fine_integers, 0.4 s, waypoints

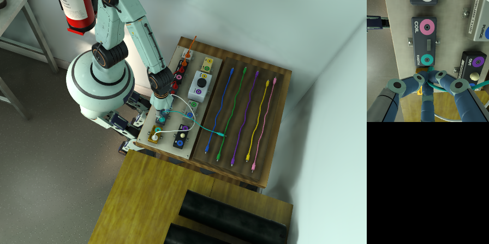R 255 -150 887, 6 -7 -100, 86 -50 9, 0, tips 0 -7 149, 7 5 149, -8 4 149. Base. Camera 456 -778 2196, -7 43 -90, 95 31 8
25501,-15024,88739,26430,15221,184,12,0,-681,14876,729,462,14907,-766,420,14868,0,0,0

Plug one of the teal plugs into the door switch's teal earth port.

25598,-15056,88639,26427,15203,197,325,0,777,14093,-1034,-544,13821,817,-488,13880,-15,-1,-1
